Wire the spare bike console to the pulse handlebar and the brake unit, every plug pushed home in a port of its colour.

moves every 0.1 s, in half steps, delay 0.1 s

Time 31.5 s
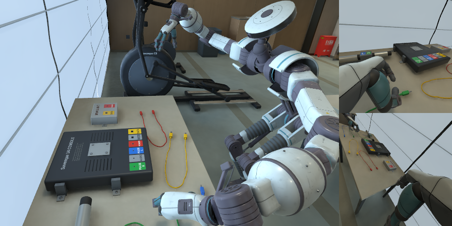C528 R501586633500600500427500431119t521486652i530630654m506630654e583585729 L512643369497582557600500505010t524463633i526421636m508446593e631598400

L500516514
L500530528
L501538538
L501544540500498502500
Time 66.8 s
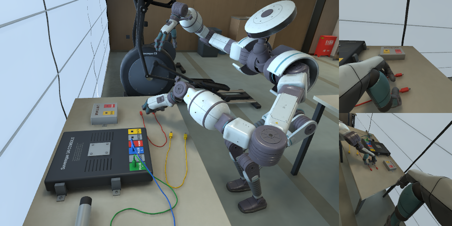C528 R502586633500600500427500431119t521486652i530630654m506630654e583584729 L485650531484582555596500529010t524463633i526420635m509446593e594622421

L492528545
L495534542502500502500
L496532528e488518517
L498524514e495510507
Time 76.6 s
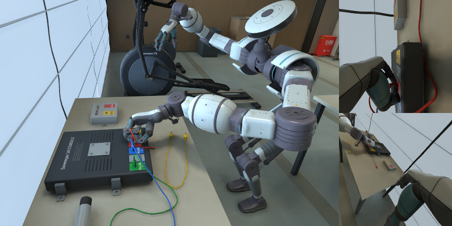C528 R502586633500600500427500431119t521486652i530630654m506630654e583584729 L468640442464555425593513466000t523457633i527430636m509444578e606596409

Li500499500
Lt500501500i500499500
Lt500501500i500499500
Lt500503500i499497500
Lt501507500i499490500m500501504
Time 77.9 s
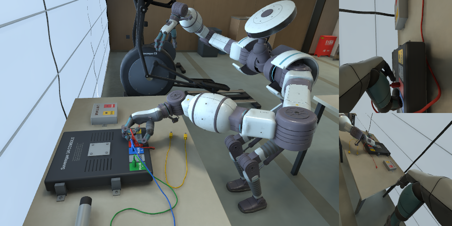C528 R501586633500600500427500431119t521486652i530630654m506630654e583584729 L468636441465555424593513466014t525468634i526420635m509446592e606594409

L500496500t499496500
hold
hold
L503498508t500501499i500498500
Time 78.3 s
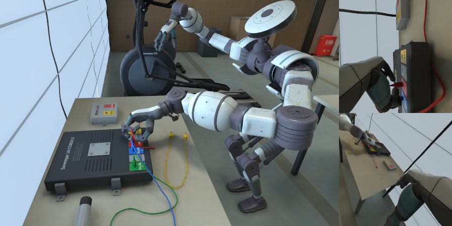C528 R501586633500600500427500431119t521486652i530630654m506630654e583584729 L468635441465555424593513466010t524464634i526420635m509446592e606594409

L508494517
L514482530t500501500i500499500
L521472539502500500500e496484501
L531468544508498497500
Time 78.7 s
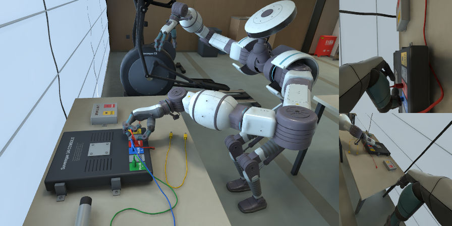C528 R501586633500600500427500431119t521486652i530630654m506630654e583584729 L470633445464555425593513466012t524464633i526419635m509446592e605593409

L538472545519498494500
L548484536530498490500
L553498525540498487500
L558510516548496486500e551492478
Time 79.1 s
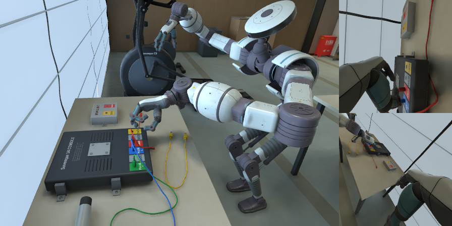C528 R501586633500600500427500431119t521486652i530630654m506630654e583584729 L478629454468567433594514468012t524464633i526419635m509446592e609591407

L559518512552496485500
L561522512554496485500
L561524510555496483500
L561524510555496483500
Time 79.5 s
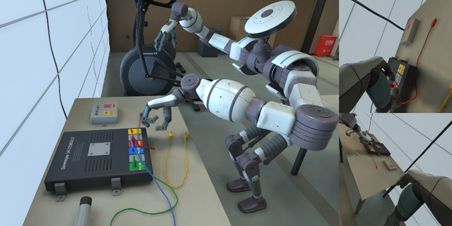C528 R501586633500600500427500431119t521486652i530630654m506630654e583585729 L490634458477589460596514476012t524464633i526419635m509446592e622591403

L559526510555496483500
L559526510557496483500
L560528508557496483500e573504485
L561528508557496483500e574504487
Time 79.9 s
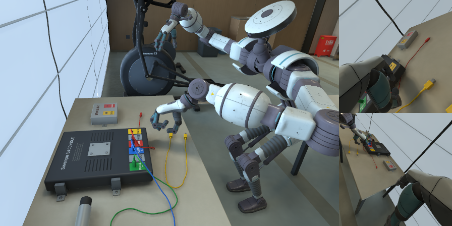C528 R501586633500600500427500431119t521486652i530630654m506630654e583585729 L503639462488599495598511483012t524464633i526419635m509446592e635593399

L561530508555496483500e572504489
L561530510554496485500
L559532510554496485500
L554528507550496486500
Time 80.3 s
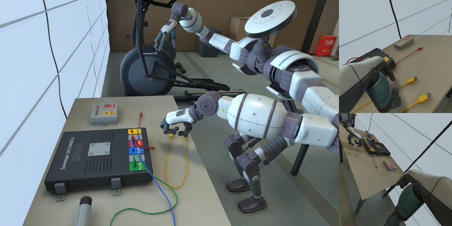C528 R501586633500600500427500431119t521486652i530630654m506630654e583585729 L516645466498595530599506488012t524464633i526419635m509446592e649594398

L546524506544496488500
L534518504532498490500
L522514503521498493500
hold
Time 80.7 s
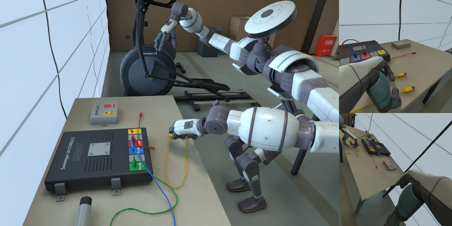C528 R502586633500600500427500431119t521486652i530630654m506630654e583585729 L524648468503585553600501491012t524464633i526419635m509446592e655595397

L502502500504500499500
L500500500502500500500
hold
hold
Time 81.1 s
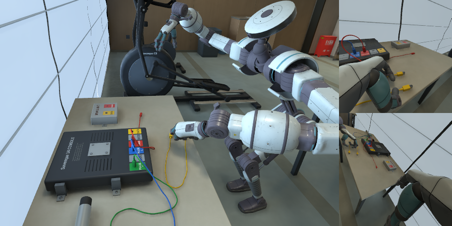C528 R501586633500600500427500431119t521486652i530630654m506630654e583585729 L525649468505582557600500492012t524464633i526419635m509446592e656595397

hold
L501504510
L501508522
L503516539500498500500
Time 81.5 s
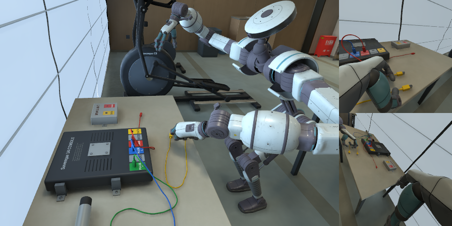C528 R501586633500600500427500431119t521486652i530630654m506630654e583585729 L525650470504582557600500492012t524464633i526419635m509446592e656596397

L504522545
L505530541
L502530529
L500524516
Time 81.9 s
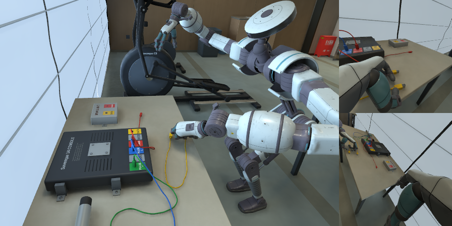C528 R501586633500600500427500431119t521486652i530630654m506630654e583585729 L526654477504582557600500493012t524464633i526419635m509446592e654597398

L501516508
hold
L500504500
hold
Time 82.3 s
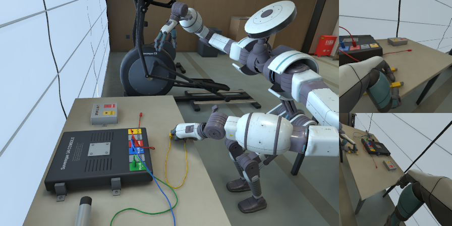C528 R501586633500600500427500431119t521486652i530630654m506630654e583585729 L526657479504582557600500493012t524464633i526419635m509446592e653598398

Lt500496500i500503500
Lt500495500i500505500
hold
Li500505500
Lt500498500i500505500
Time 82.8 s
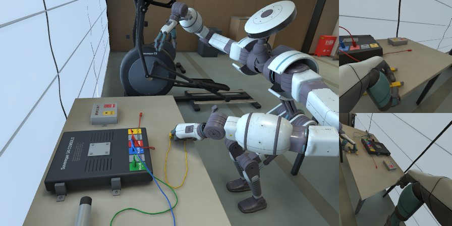C528 R501586633500600500427500431119t521486652i530630654m506630654e583585729 L526657479504582557600500493005t524460633i526423635m509446592e653598398

hold
Lt500502500i500501500
Lt501497498i501504498m500500499
Lt502491495i502509495m500500496
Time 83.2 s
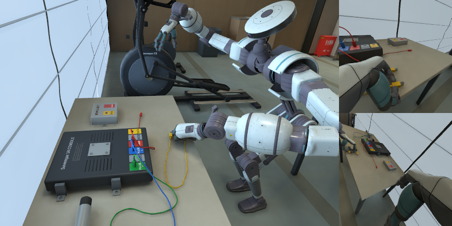C528 R501586633500600500427500431119t521486652i530630654m506630654e583585729 L526657479504582557600500493003t524460634i527426636m509446592e653598398

Lt502487494i503512494
L500496500m500500496
L500490500t501487495i501512494m500500496
L500478500i501512494m500500496
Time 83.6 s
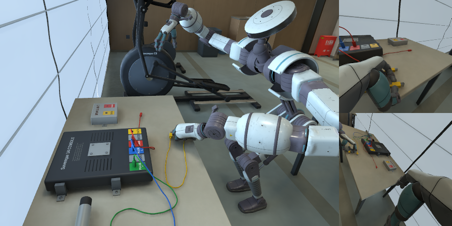C528 R501586633500600500427500431119t521486652i530630654m506630654e583585729 L526657479504582557600500493001t524458632i529428635m509446588e653598398

L500464500500500498500m500500496
L500456500m500500496e504486499
L500456500e504484499
L500468500t503487494m500500497
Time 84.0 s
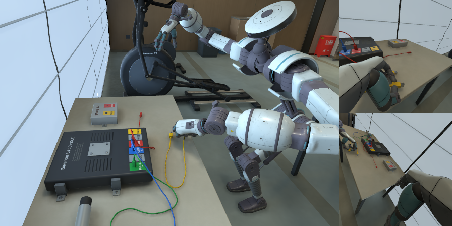C528 R501586633500600500427500431119t521486652i530630654m506630654e583585729 L526651479504582557600500493000t524458633i528428635m509446583e654596398

L500484500
Lm500499498
hold
hold
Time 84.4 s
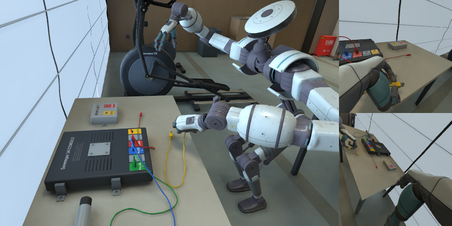C528 R501586633500600500427500431119t521486652i530630654m506630654e583584729 L526647479504582557600500493001t524458633i528428635m509445580e654595398

L492496499496500501500t503485493i502515491m500499499
L484488498488500502500t503483492i502517490
L470478496477500505500t503482492i502518490
L456470494469498508500i501518490
L445464491459498509500t503482491
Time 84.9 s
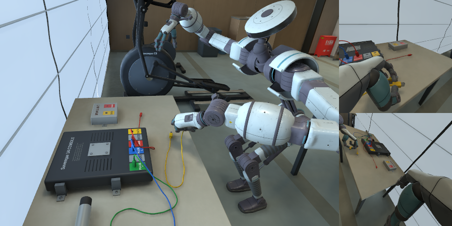C528 R501586633500600500427500431119t521486652i530630654m506630654e583584729 L522644478502587548600501493000t524457633i533429635m509444579e648594398

L437464490452498510500
L433464489450500512500e414480513
L431466491448500511500e416478513
L431468491448500511500e411478519
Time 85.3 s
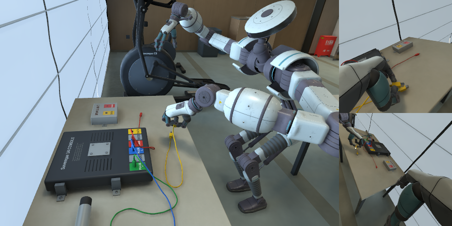C528 R501586633500600500427500431119t521486652i530630654m506630654e583585729 L511638475497597523600505493001t523457633i528428636m509444579e637592399

L433472491448498511500e410484523
L433476489448498511500e416482523
L433478489448498511500e414484529
L433476491448500511500e417478532
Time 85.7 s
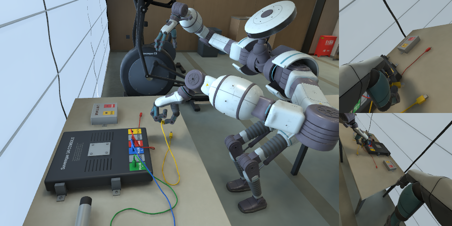C528 R501586633500600500427500431119t521486652i530630654m506630654e583585729 L495632471489598485599510491001t523457633i527428636m509444579e616588405

L433482491448500511500
L431482491448500511500
L433490489448500511500
L433490489448500511500e428488539
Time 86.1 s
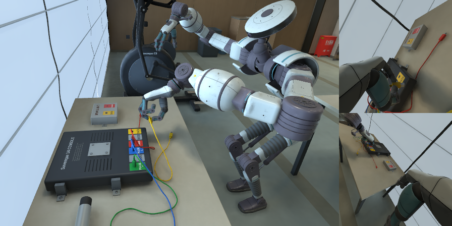C528 R502586633500600500427500431119t521486652i530630654m506630654e583584729 L481628467482586453598514487001t523457633i527428636m509444579e600585412

L433494489448500511500e432488540
L439498490452500510500t505482491i503518488e439494538
L447500489459500509500e451498532
L463502491469500508500e462500527
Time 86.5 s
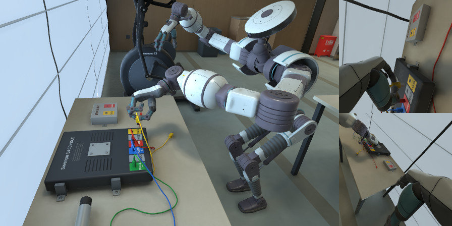C528 R501586633500600500427500431119t521486652i530630654m506630654e583585729 L468625464477565428597515483001t524457633i529428636m509444579e588584419

L476502495479500505500
L490502499
L496500499
hold
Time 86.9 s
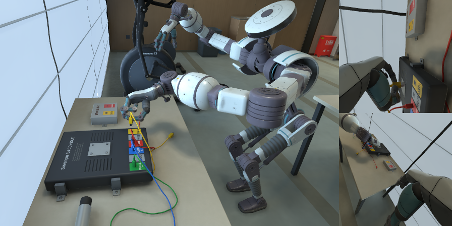C528 R501586633500600500427500431119t521486652i530630654m506630654e583584729 L464625463475555420597516481001t524457633i529428636m509444579e585583421

hold
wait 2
L500504500498492500500
L500508502498480500500
L499516506498468498500
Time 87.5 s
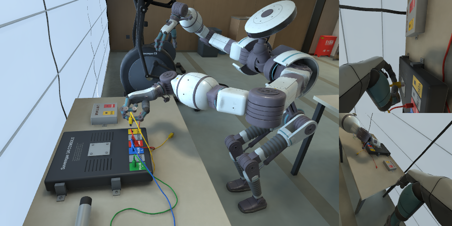C528 R502586633500600500427500431119t521486652i530630654m506630654e583584729 L464626463480555419598516486001t524457633i529428636m509444579e583584423

L497520508498462498500t505482491
L497524508498462498500e441508553
L499524506498468498500
L499520504498480498500
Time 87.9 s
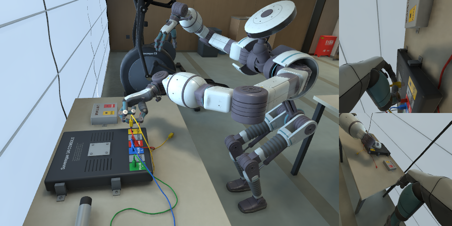C528 R501586633500600500427500431119t521486652i530630654m506630654e583585729 L465630464501555416598515510001t525457633i529428636m509444579e572586432

L502518502
L500510498500498500500
hold
hold
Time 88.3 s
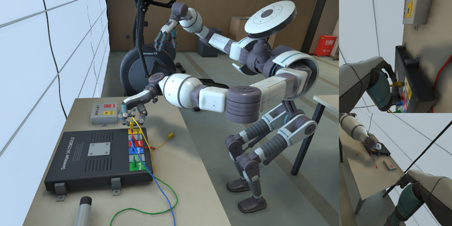C528 R501586633500600500427500431119t521486652i530630654m506630654e583585729 L465632464504554416598514514001t525457633i529428636m509444579e570587434

hold
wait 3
L500502500
L500504502496498498500
L500508502493496495500
